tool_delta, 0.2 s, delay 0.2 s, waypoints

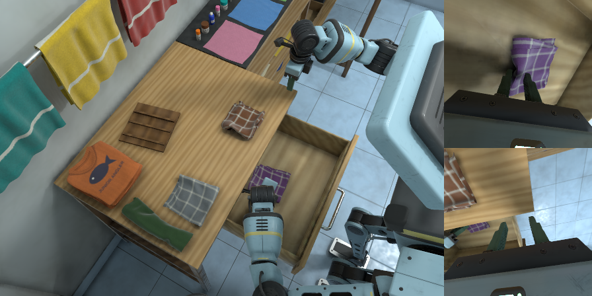R 235 917 762, 1 100 0, 48 0 88, 46. L 142 1151 439, 16 90 41, 45 -44 78, 25. Base. Camera 1811, -1 88 48, 100 2 0

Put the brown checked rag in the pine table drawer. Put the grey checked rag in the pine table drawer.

R499500500500500500500 L499494475512500501503 B500500500
